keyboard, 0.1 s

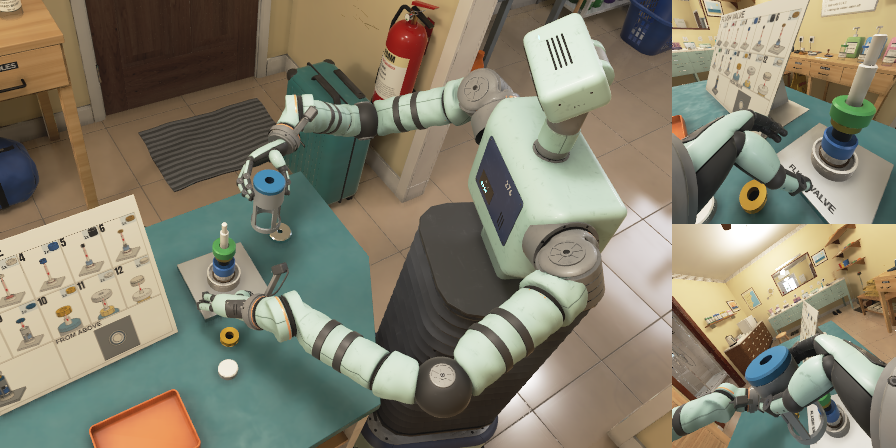R -3 837 768, 25 25 -94, -97 -1 -26, 53, tips 12 5 105, 18 70 106, 3 71 105. L -65 1030 655, -11 73 68, 98 -3 19, 63, tips 12 -2 105, 18 -77 106, 4 -77 106. Base. Camera 1105, 11 76 64, 99 -15 0

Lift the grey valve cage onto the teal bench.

R> d11 f20 w5 q1 x15 L> a1 r3 w4 i4 e1 j1
